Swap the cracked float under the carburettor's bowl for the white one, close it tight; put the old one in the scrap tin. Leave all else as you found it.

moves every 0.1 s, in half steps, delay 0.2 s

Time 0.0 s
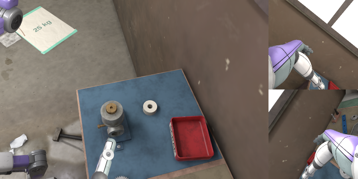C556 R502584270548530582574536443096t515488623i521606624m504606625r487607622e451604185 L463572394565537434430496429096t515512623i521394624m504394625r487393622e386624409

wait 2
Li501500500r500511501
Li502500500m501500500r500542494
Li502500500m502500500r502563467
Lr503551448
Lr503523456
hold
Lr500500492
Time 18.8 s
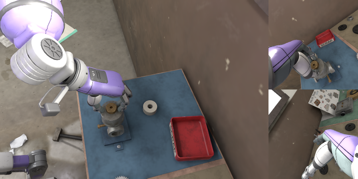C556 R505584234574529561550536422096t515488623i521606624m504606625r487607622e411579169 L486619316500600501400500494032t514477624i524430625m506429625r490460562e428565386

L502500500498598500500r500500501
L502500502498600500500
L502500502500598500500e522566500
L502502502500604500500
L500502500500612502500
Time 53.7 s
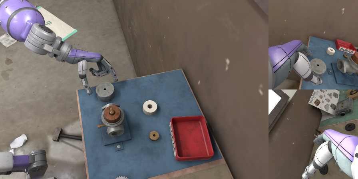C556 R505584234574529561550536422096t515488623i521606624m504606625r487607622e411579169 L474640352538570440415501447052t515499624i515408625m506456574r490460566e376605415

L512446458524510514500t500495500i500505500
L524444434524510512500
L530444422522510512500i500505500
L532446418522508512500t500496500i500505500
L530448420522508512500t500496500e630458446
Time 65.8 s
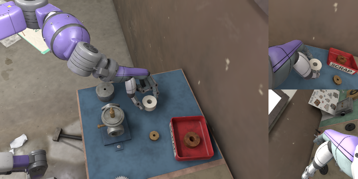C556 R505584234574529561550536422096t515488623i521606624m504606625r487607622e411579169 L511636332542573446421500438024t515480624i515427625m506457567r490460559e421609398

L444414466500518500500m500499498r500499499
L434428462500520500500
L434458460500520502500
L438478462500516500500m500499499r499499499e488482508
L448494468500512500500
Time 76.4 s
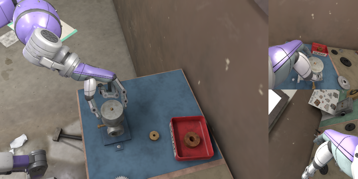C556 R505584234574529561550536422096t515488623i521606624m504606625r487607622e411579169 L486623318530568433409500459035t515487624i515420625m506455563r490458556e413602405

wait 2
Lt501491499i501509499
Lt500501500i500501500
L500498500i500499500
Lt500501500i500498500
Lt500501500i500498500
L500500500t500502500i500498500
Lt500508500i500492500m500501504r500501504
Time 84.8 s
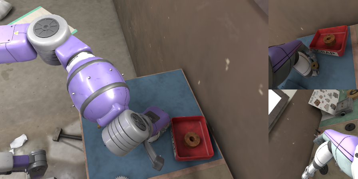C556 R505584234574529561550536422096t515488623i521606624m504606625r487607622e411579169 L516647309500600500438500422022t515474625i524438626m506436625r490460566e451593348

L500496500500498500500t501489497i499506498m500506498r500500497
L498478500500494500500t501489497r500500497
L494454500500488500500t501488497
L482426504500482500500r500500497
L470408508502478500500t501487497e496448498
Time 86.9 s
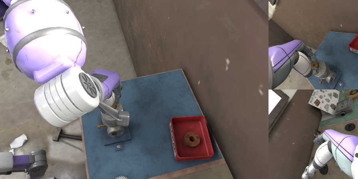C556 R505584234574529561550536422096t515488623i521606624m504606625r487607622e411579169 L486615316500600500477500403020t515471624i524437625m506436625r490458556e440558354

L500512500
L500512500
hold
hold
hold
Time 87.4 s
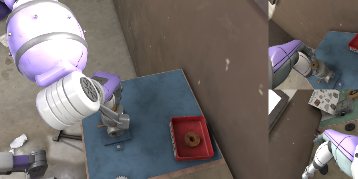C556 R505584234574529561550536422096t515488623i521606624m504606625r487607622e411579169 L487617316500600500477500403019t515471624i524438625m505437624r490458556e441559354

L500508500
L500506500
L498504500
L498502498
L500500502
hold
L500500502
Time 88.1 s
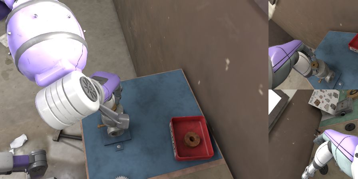C556 R505584234574529561550536422096t515488623i521606624m504606625r487607622e411579169 L486616316500600500477500403019t515471624i524438625m505437624r490458556e441559354

L502496500
L504496498
L504500498
L502504500
hold
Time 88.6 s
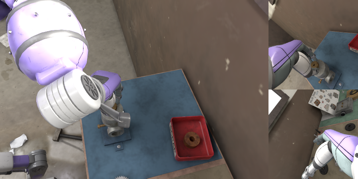C556 R505584234574529561550536422096t515488623i521606624m504606625r487607622e411579169 L487616316500600500477500403020t515471624i524438625m505436625r490458556e441559354

L498504502
hold
L500500500
L500498496
L500498498
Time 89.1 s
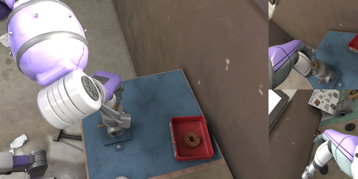C556 R505584234574529561550536422096t515488623i521606624m504606625r487607622e411579169 L487617317500600500477500403020t515471624i524438625m505436625r490458556e441559354

L500500500
L500502500
hold
L500502500
L500504500
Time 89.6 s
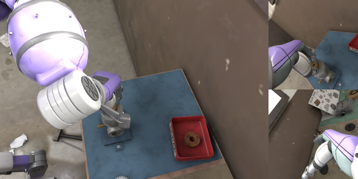C556 R505584234574529561550536422096t515488623i521606624m504606625r487607622e411579169 L487617316500600500476500403020t515471624i524438625m505436625r490458556e441559354

hold
L502502500
L502502500
L500504500
hold
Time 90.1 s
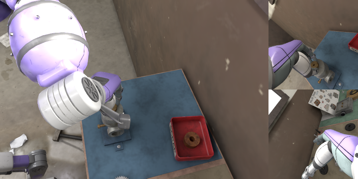C556 R505584234574529561550536422096t515488623i521606624m504606625r487607622e411579169 L487617317500600500476500403020t515471624i524438625m505436625r490458556e441559354

L500502500
L502502500
L500504500
L500504500498500502500
hold
L500504500
hold
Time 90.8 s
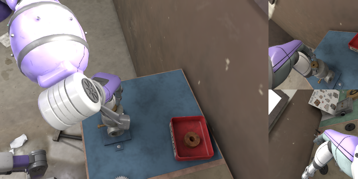C556 R505584234574529561550536422096t515488623i521606624m504606625r487607622e411579169 L487618317500600499477499403019t514471624i524438625m505436625r490458556e441560355

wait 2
L500502500
L500500498
hold
L498498500
L500496500t503484496i498508497r500499500
L500498500
L500500500
L500502500
L502504500
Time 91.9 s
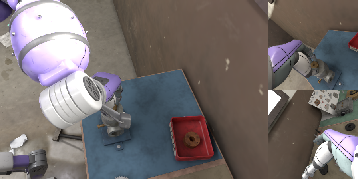C556 R505584234574529561550536422096t515488623i521606624m504606625r487607622e411579169 L487618317499600499476499403020t515471624i524438625m505436625r490457556e441560355

L500504500
L500504500
hold
L502500502
L504500502
L502500500
L502498498
L502498500
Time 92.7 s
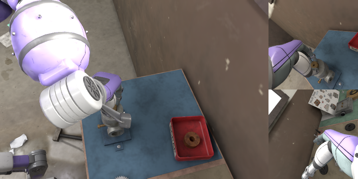C556 R505584234574529561550536422096t515488623i521606624m504606625r487607622e411579169 L487618317499600499476499403020t515472624i524438625m505436625r490457556e441560355

L502500500
L500502500
L500504500
hold
L502504500
L502502498
L500500496
L500500498
hold
L500502500
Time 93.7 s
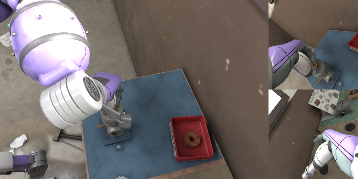C556 R505584234574529561550536422096t515488623i521606624m504606625r487607622e411579169 L487618317499600499477499403019t515471624i524438625m505436625r490457556e441560355

L500504500
hold
L500504498
L500502496
L498500498
L498500500
L498502500
hold
L500504500
hold
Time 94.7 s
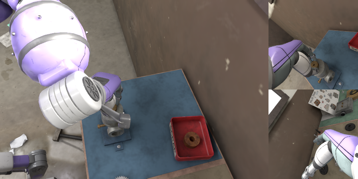C556 R505584234574529561550536422096t515488623i521606624m504606625r487607622e411579169 L486618317499600499476499403020t516471624i524437625m505436625r490457556e441560355

L496502500
L496500500
hold
L498498502t500484495
hold
L498498500
L498500500
L500502500
hold
L498504500
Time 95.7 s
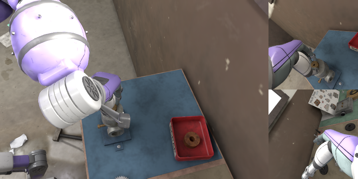C556 R505584234574529561550536422096t515488623i521606624m504606625r487607622e411579169 L486618317499600499476499403019t515471624i524437625m505436625r490457556e441560355

L498502502
L498500504
L500498502
hold
L500502502
hold
L500502500
L500504500
L502502504
L502500504
L502500500
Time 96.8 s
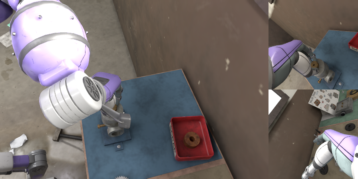C556 R505584234574529561550536422096t515488623i521606624m504606625r487607622e411579169 L487618317499600499476499403020t515472624i524438625m505437624r490457556e441560355

Lt500483495i499507498m501507497
L500502500
hold
L500504500
L502504500
L504500502
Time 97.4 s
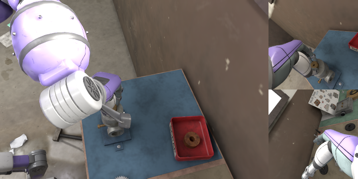C556 R505584234574529561550536422096t515488623i521606624m504606625r487607622e411579169 L487618317499600499477499403020t515472624i524438625m507436625r490457556e442560355

L502500500
hold
L500502500
hold
L502504500t503483495i498506498
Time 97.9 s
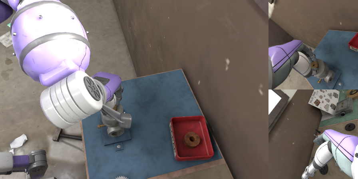C556 R505584234574529561550536422096t515488623i521606624m504606625r487607622e411579169 L487618317499600499477499403020t514472624i524439625m507436624r490457556e442560355

hold
L504500498
L502500498
hold
L500502500
hold
L502504500
L502502498
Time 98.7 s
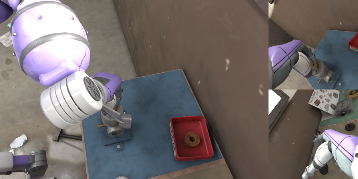C556 R505584234574529561550536422096t515488623i521606624m504606625r487607622e411579169 L487618317499600499477499403020t514471624i523438625m507436625r490457556e442560355

L502500496
L502500498
L500502500
hold
L500504500
L502504498
L502500496
L500500498
hold
Lt504484495
L500502500
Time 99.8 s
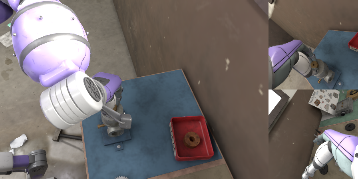C556 R505584234574529561550536422096t515488623i521606624m504606625r487607622e411579169 L487618317499600499476499403020t514471624i523438625m507435625r490457556e442561355

L500504500
L500504498
L500500496
L500500498
hold
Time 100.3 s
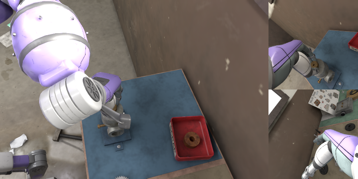C556 R505584234574529561550536422096t515488623i521606624m504606625r487607622e411579169 L487618317499600499476499403020t516471624i523437625m507435625r490457556e442561355

L500502500
hold
L500504500
L500502498
L498500496
L498500498
hold
L500502500
L500504500t501485496i499508498m499510497
hold
L498502498
L498500498
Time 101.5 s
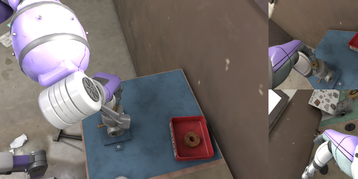C556 R505584234574529561550536422096t515488623i521606624m504606625r487607622e411579169 L486618317499600499476499403020t516471624i524437625m506436625r490457556e442561355

L498500500
hold
L500502500
L500504500
L498504500
L496502500
L498500500
L500500500
hold
L500502500
Lt500484495i499507498m500508496
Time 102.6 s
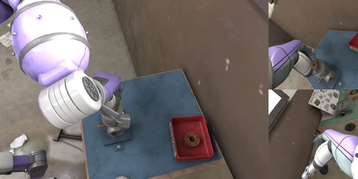C556 R505584234574529561550536422096t515488623i521606624m504606625r487607622e411579169 L486618317499600499476499403020t516471624i524437625m506436625r490457556e442561355

L498502500
L496500502
L498498502
L500500502
L500502502
hold
L500504500
hold
L500502504
L500500506
hold
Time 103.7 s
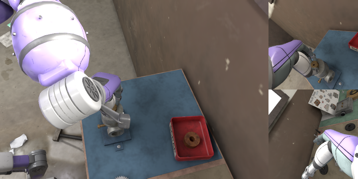C556 R505584234574529561550536422096t515488623i521606624m504606625r487607622e411579169 L486618317499600499476499403020t516471624i524437625m506436624r490457556e442561356

hold
L498500504502498498500
L498500502504498498500
L500500502
hold
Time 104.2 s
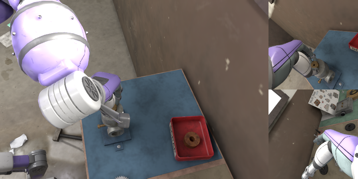C556 R505584234574529561550536422096t515488623i521606624m504606625r487607622e411579169 L486618317500600500477500403020t516472624i524438625m506437624r490457556e442561355

hold
L500500504500544500500t499485496i499505499m500506498
L500500504500590500500t499486496i499504499e474490566
L498500504500610500500t499487496
L500500504500610500500t499488497m499505498
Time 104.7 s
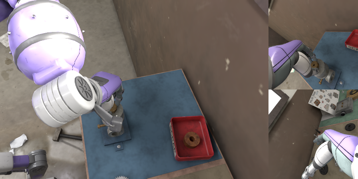C556 R505584234574529561550536422096t515488623i521606624m504606625r487607622e411579169 L486618317500600500448500415020t516472624i524438625m506437624r490457556e439560362

L500500504500614500500e454520600
L500500504500612500500
L500500504500612500500m500504499
L500500504498612500500t499489497e456550580
L500500504498606498500
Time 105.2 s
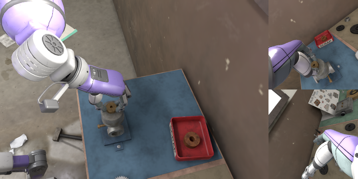C556 R505584234574529561550536422096t515488623i521606624m504606625r487607622e411579169 L486618317499600500400499499020t516472624i524437625m505436624r490457556e429566385

L500500504498602498500t498490497
L502500504498598500500m500505498
L504500504500598500500e516566506
L504500504500600498500
L502500504498606500500
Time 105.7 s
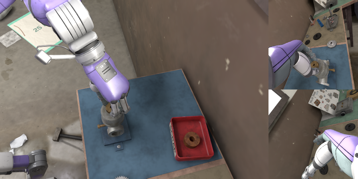C556 R505584234574529561550536422096t515488623i521606624m504606625r487607622e411579169 L486618317500600500438500579020t515471624i524437625m505436625r490457556e426580394

L502500504498610500500
L504500502500610500500
L502500502500612500500e562498414
L502500502500614500500
L502500500500594500500t499495499i500503499m500504499e542486414
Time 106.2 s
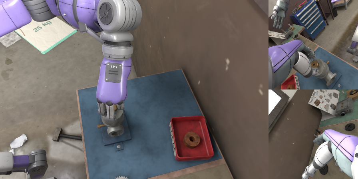C556 R505584234574529561550536422096t515488623i521606624m504606625r487607622e412579169 L486618317500600500532501595020t515471624i524436626m505435625r490457556e440589379

L502500500500554500500t501500500i500501500m500501500
L500500500502518500500t500501500i500499500m500499500
L498500500502502500500t500501500i500498500m500498500
L498500500500478500500t500502500i500497500m500497500
L500500500500438500500t500502500i500497500m500497500
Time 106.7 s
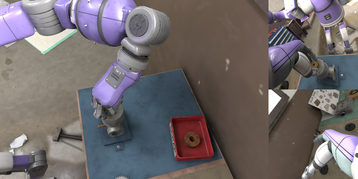C556 R505584234574529561550536422096t515488623i521606624m504606625r487607622e411579169 L486618317499600500569501572023t516473624i525435626m505434625r490457556e446587368

L500500502500406500500t500503500i500497500m500497500e454502586
L500498502500394500500i500497500r500500501
L498498502500394498500i499497500r500502505e436484584
L500500500498394498500m501499500r500503506
L500500500498394498500r500502507
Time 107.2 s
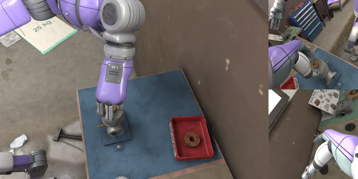C556 R505584234574529561550536422096t515488623i521606624m504606625r487607622e411579169 L486618317499600501508499600031t515476624i525431626m505430625r490457557e437587382

L498500500498398500500r500501505e454452534
L498498498498400500500
L500498498498406500500r500500502
L500500498500404500500
L500500500500400500500e512442462
